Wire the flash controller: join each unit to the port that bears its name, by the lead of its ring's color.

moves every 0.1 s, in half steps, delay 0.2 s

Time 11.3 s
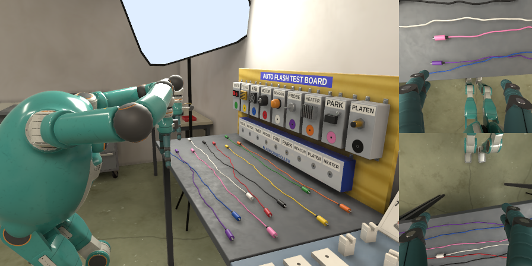C515 R467582486500600500481500598126t500425646i512574647m488574647e458535412 L471583568500600500518500402126t500575645i512426647m488426647e424541624

hold
B502498501
B507494502
B513489504
B519484506
B525478508
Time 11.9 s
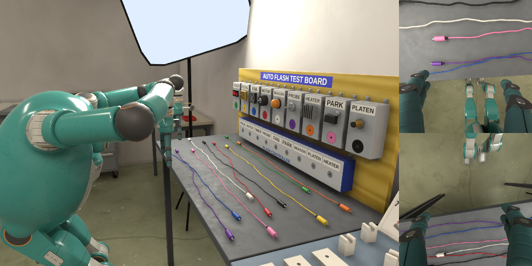C515 R469582486501600500481500598126t500425646i512574647m488574647e460535412 L473582568500600500519500402126t500575645i512426647m488426647e425541623

B531474510
B535470511
B538468512
B541466513
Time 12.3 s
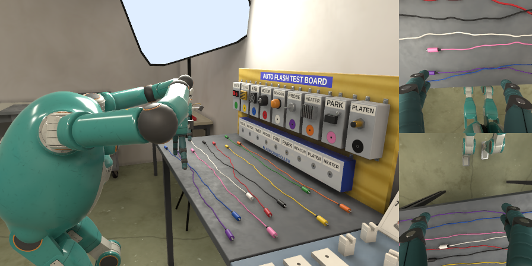C515 R483582481501600500478500598126t500425646i512574647m488574647e474535407 L485583563500600500521500402126t500575645i512426647m488426647e434541618

B542465513
B541465513
B540466513
B539467512
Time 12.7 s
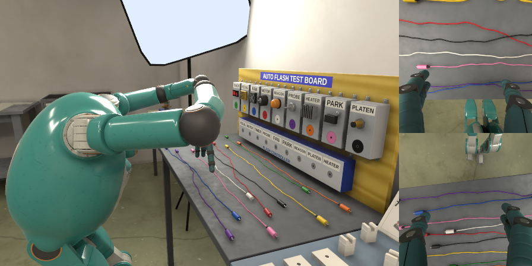C515 R505582474500600500474500597126t500425646i512574647m488574647e498535401 L503583556500600500525500403126t500575645i512426647m488426647e450541609

B536470511
B531473510
B526477509
B521482507
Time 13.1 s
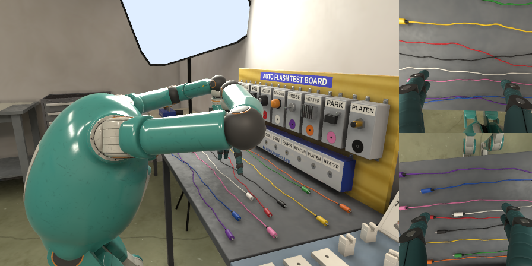C515 R525582469500600500471500596126t500425646i512574647m488574647e521535395 L520583551500600500529500404126t500575645i512426647m488426647e466541602

B515488504
B508493502
hold
hold
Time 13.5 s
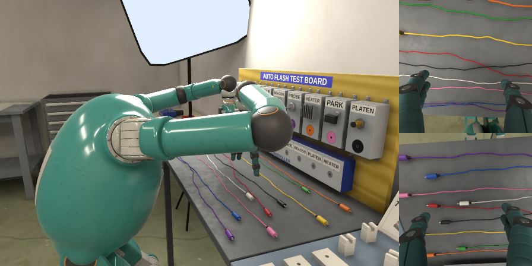C515 R536582466500600500469500595126t500425646i512574647m488574647e535535392 L529583548499600500530500405126t500575645i512426647m488426647e475541597

hold
hold
hold
hold
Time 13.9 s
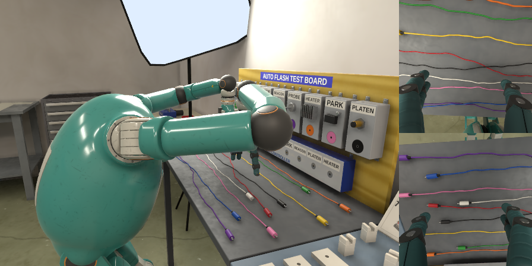C515 R535582466500600500469500595126t500425646i512574647m488574647e535535392 L529583548500600500530500405126t500575645i512426647m488426647e475541597

hold
hold
R502500502
R506502506502502498500
R511506509506506494500
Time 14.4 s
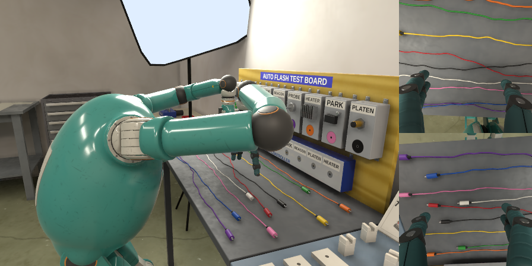C515 R535582466500600500469500595126t500425646i512574647m488574647e535535392 L529583548500600500530500405126t500575645i512426647m488426647e475541597

R517510515507510489500e498492500
R526510522509514487500e498486502
R534510530513514485500e498486502
R541512533517516481500e500494502
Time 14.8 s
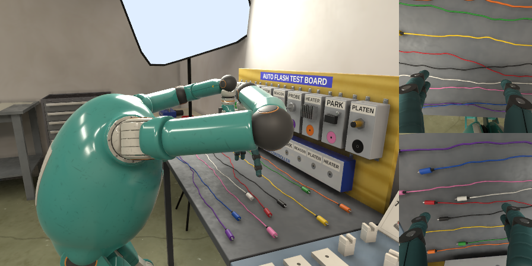C515 R538583469506600504474498597126t500425646i512574647m488574647e535534392 L529583548500600500530500405126t500575645i512426647m488426647e475541597

R547512537520518478500e498488500
R551510540524518476500e498488500
R553502544528516474500e496482498
R554502546530512474500e496482500
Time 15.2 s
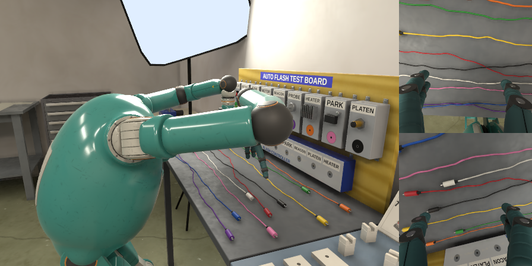C515 R548586477521596515486487598126t500425646i512574647m488574647e535532393 L529583548500600500530500405126t500575645i512426647m488426647e475541597

R554494550534508471500e496482498
R550492550536506473500e496484500
R542490549538500475500e494480498
R532480550538492477500e492476497
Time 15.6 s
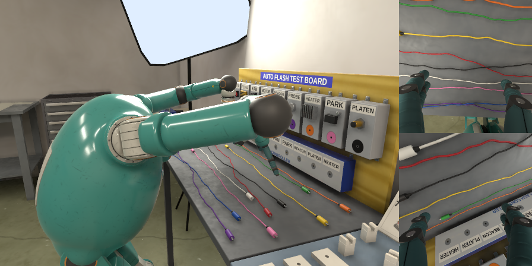C515 R560586488541584534490467594126t500425646i512574647m488574647e535528393 L529583548500600500530500405126t500575645i512426647m488426647e475541597

R516486549537486483500e496480496
R502482548537480487500e492478499
R489480543534474494500e490474497
R479476538530470500500e490476497
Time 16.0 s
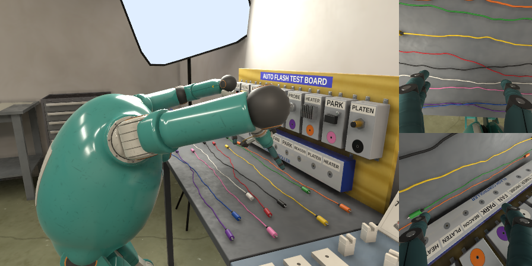C515 R566582500549564559477444580126t500425646i512574647m488574647e533523394 L529583548500600500530500405126t500575645i512426647m488426647e475541597

R468480532527468506500e490474499
R458482527521464510500e490474501
R445484522513460513500e490472505
R431492517505454516500
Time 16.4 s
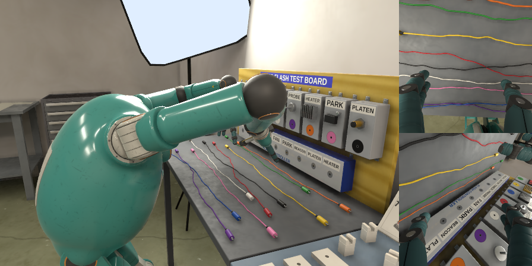C515 R560577508532549581462428559126t500425646i512574647m488574647e531518393 L529583548500600500530500405126t500575645i512426647m488426647e475541597

R417496516495448514500e494466525
R405506511485444511500e497466536
R400516499475442508500e497466544
R405526485466442504500e496464550
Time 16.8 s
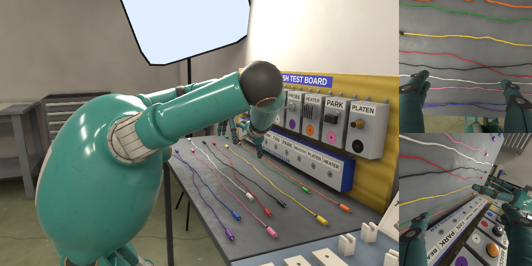C515 R543575512497551586452423543126t500425646i512574647m488574647e530512396 L529583548500600500530500405126t500575645i512426647m488426647e475541597

R417534466458446501500e494466553
R436538451450452496500e492468553
R459534437445460492500e488466551
R481530429443466488500e486466549
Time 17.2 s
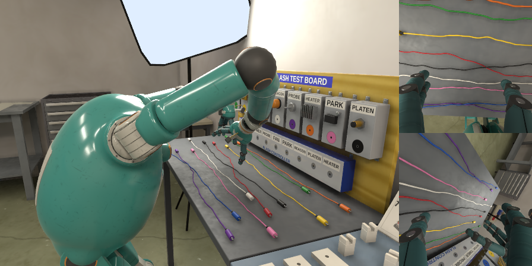C515 R523582506464571560437434540126t500425646i512574647m488574647e529504406 L529583548500600500530500405126t500575645i512426647m488426647e475541597

R500524424443472484500e483468545
R514514425444478480500e483472543
R525504430446484478500e483474539
R531494436450490476500e483478537
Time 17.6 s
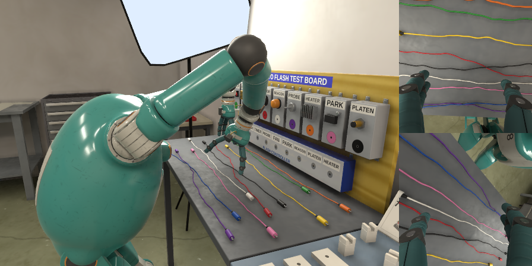C515 R520589489463592516421460546126t500425646i512574647m488574647e526497417 L529583548500600500530500405126t500575645i512426647m488426647e475541597

R536488443456492475500e482480533
R537484451462494477500e484482529
R533480459466496478500e486484525
R528480466472498480500e488488521
